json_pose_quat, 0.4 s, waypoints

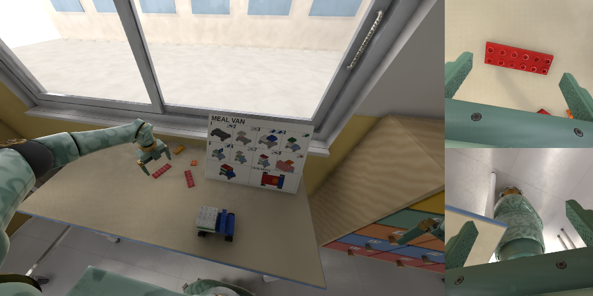R 295 -440 202, -16 1 -99, -76 -64 12, 110. L 527 403 50, 0 -1 -100, 88 -47 1, 108. Base. Camera 161 16 615, 68 14 -72, 20 -98 0
{"right": {"position": [0.295, -0.440, 0.202], "rotation": [0.031, 0.902, -0.425, -0.072], "gripper": 0.110}, "left": {"position": [0.527, 0.403, 0.050], "rotation": [0.005, 0.856, 0.517, -0.002], "gripper": 0.108}, "base": [0.000, 0.000, 0.000]}

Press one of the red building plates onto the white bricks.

{"right": {"position": [0.295, -0.440, 0.201]}, "left": {"position": [0.527, 0.402, 0.047], "rotation": [0.004, 0.855, 0.518, 0.000]}}
